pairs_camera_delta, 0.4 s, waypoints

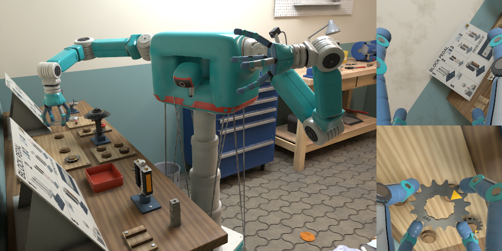R -549 -17 1287, 0 94 35, 77 22 -60, 65, tips 0 -38 123, 39 0 123, 0 40 123, -39 0 123. L 128 -157 762, -100 10 1, -1 -29 96, 126, tips 0 73 123, 73 0 123, 0 -73 123, -73 0 123. Base. Camera 1397, -2 -94 -34

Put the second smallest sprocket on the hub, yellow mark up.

R: position x=+89 y=-73 z=+40 rotation rx=+0.2 ry=+13.1 rz=+4.1 grip=-15 thumb thumb_x=+0 thumb_y=+2 thumb_z=+0 index index_x=-3 index_y=+0 index_z=+0 middle middle_x=+0 middle_y=-4 middle_z=+0 ring ring_x=+4 ring_y=+0 ring_z=+0 | L: position x=+0 y=+0 z=+0 rotation rx=+0.0 ry=-0.1 rz=+0.0 | base forward=+0 left=+0 turn_left=+0.0
